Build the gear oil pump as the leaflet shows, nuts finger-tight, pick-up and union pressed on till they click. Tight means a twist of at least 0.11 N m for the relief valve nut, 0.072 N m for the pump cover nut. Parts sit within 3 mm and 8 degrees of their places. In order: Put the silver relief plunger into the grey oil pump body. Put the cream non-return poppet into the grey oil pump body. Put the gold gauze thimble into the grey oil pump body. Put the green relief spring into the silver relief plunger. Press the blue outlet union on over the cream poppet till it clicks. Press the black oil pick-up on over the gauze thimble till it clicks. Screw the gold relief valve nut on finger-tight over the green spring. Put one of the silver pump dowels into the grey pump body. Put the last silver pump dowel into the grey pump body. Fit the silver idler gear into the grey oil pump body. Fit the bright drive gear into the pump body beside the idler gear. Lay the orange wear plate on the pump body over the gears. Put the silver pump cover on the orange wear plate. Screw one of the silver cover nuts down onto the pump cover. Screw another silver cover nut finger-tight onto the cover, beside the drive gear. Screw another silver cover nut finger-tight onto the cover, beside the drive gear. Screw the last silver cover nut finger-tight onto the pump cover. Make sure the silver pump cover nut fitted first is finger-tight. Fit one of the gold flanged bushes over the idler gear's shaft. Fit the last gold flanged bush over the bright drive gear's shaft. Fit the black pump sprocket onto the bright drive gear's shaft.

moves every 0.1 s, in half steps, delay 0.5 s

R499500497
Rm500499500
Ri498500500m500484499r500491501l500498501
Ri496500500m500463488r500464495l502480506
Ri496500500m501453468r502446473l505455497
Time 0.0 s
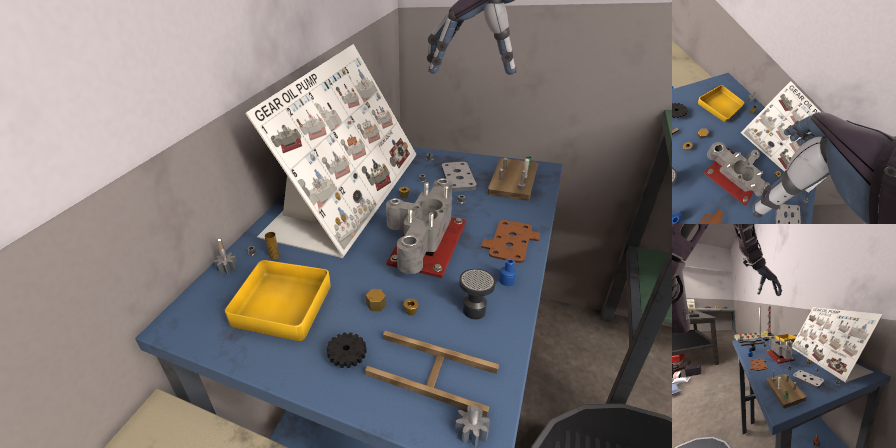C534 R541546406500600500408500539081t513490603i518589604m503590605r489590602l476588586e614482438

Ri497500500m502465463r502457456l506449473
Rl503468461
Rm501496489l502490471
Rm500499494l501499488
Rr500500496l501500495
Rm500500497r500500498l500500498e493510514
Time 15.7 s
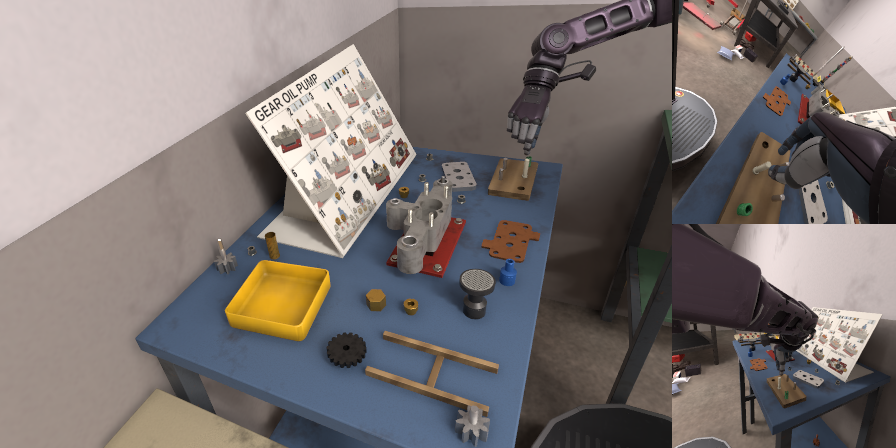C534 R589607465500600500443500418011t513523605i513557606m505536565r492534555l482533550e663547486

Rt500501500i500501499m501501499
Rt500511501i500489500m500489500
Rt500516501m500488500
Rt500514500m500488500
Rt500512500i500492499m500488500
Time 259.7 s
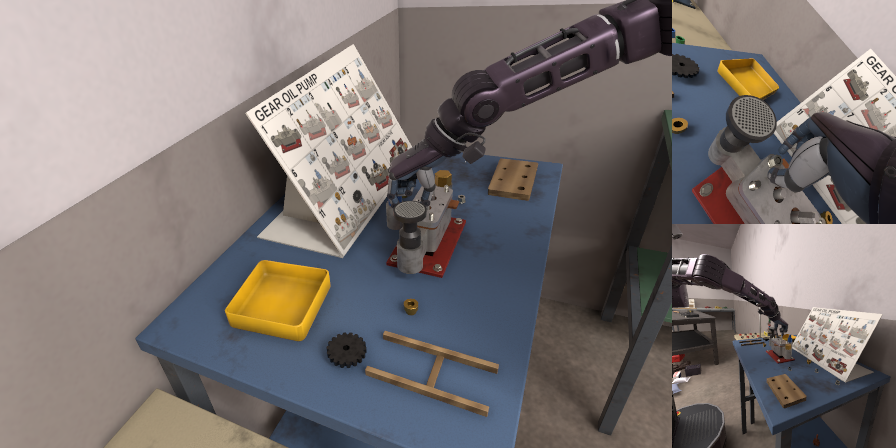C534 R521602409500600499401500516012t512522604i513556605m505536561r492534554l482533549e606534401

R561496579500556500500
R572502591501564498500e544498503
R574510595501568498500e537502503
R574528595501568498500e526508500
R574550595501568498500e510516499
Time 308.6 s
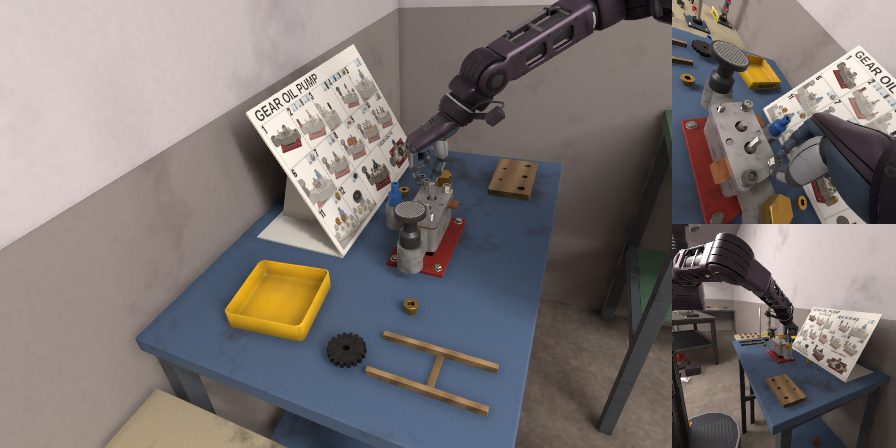C534 R530602430498600497400498491003t512527604i513548605m505538552r491535547l482535542e614533446

R507498468t500498500i500502500
R519498489
R524498521t501500500i499504500m500500502r500500501l500499501
R506500542t500501500m500499506r500499505l500498504
R478502543i499501499
R464502515i500495498
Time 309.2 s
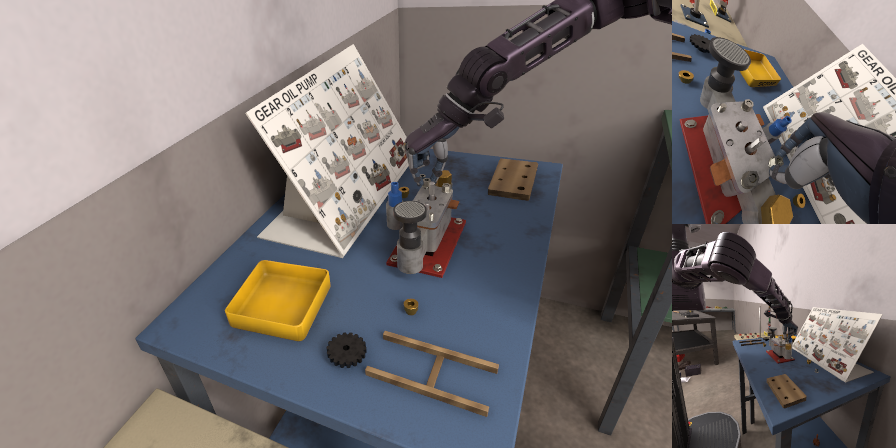C534 R530602429500600500400500491005t512525604i513548606m505538552r491535547l482535542e613532446

R467500473m500500502r500500502l501499502
R494498451i500499500m500500502r500499502l501499502
R523498455m500500503r500499502
R537498484t509504501i500500501m500500502r500500502l500500501
R533498519t508505500m500500502l500500501
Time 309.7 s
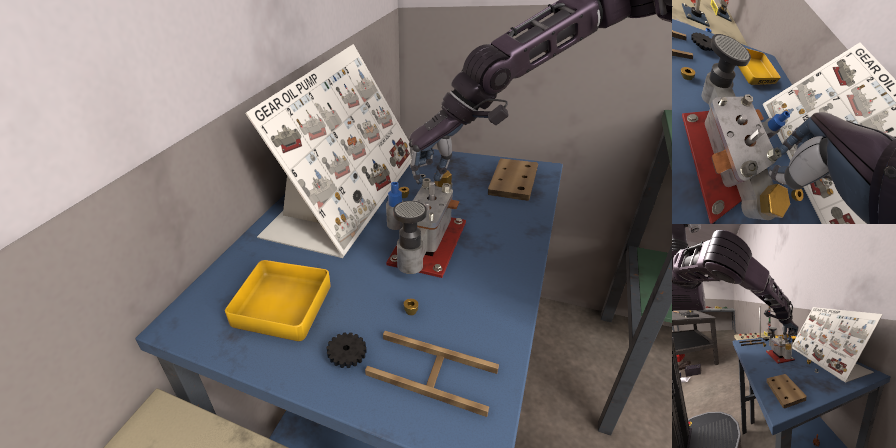C534 R532602433500600500400500491008t512525604i513555606m505537557r491534551l482533546e615532446

R506500542t502502500
R478502543i500497499r500500501l500500501e483492501
R465500510t498500500i500493498e461490501
R467498471t499499500i500498499
R494498451
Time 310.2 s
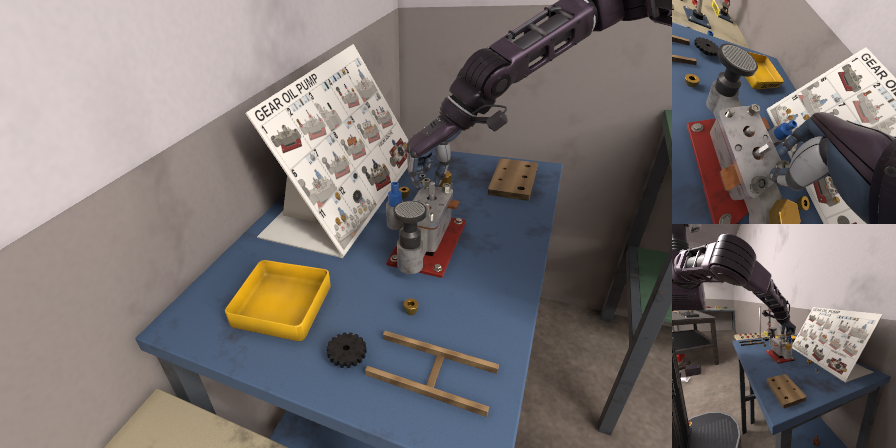C534 R532602427500600500400500491008t511524605i513553605m506536561r491534554l482532548e615533446

R523498455
R537498484t509504500
R534498518t507506499
R507500540t502502500m500500501l501500501
R478502543t499500500
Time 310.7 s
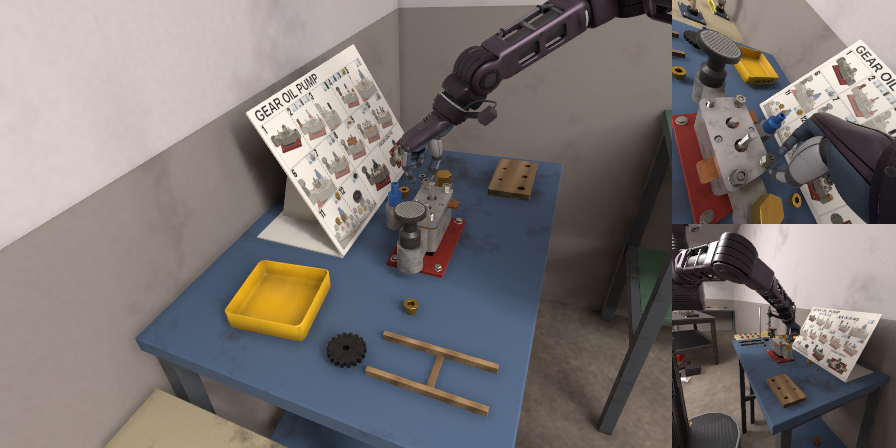C534 R528602431501600500400501491007t511525605i513552605m506536562r491534555l482532549e611532445

R466502511i500494499
R467500473i500498500
R494498451
R523498455
R537498484t508504500
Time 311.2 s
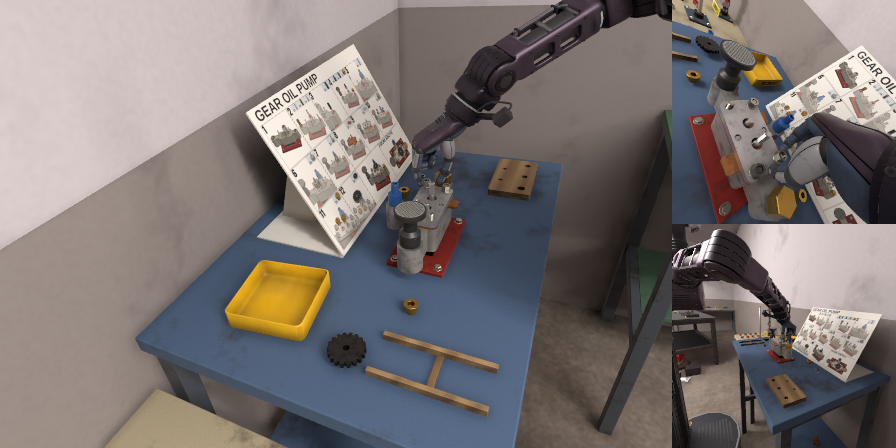C534 R533602430500600500400500491008t514526604i513558606m506536562r491534555l482532550e616532446

R533498519t508506499i500501500e537494503
R507500540t502502500e513490502
R478500543e483492501
R465502510t499499500i500494499e465496498
R467500473t499499500
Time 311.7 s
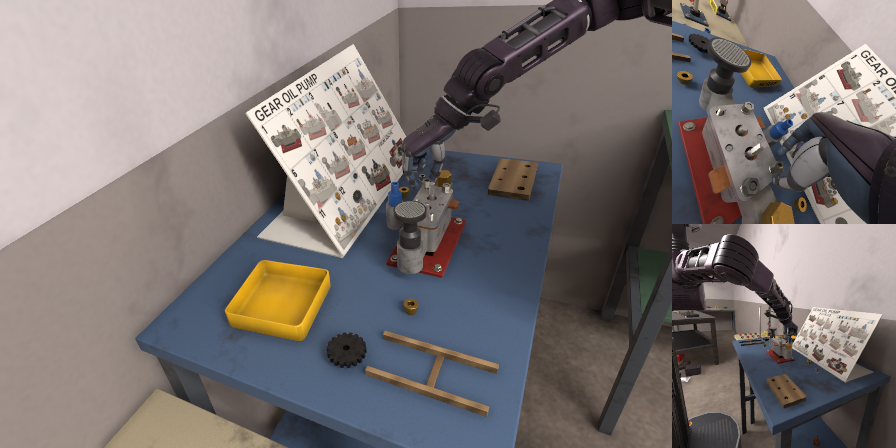C534 R530602427501600500400501491010t508521605i513553605m506536563r491534555l482532550e612533446

R494498451i500499500
R523496455t501501500
R537498484t508505500
R533498519t506506499
R507500540t502502500
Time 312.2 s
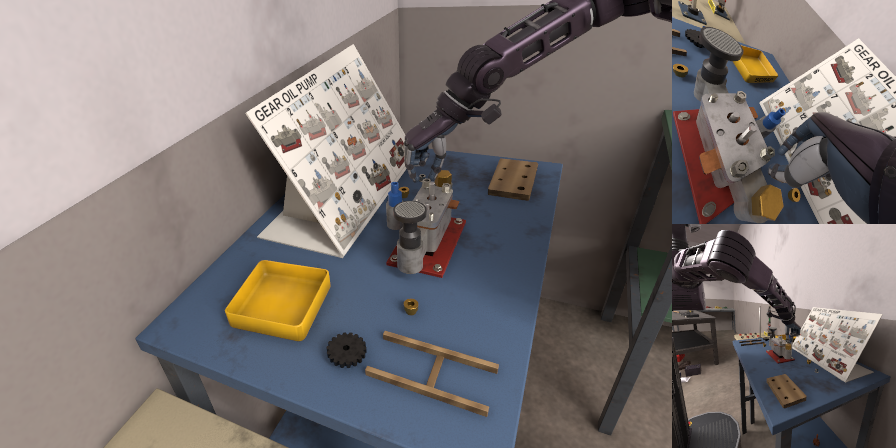C534 R530602433500600499400500491006t514526605i513554605m506536563r491534555l482532550e613531446

R480502542t499500500
R465502510t499499500i500494499
R467500473
R493498452i500499500e486498500
R523496455i500501500e516498501
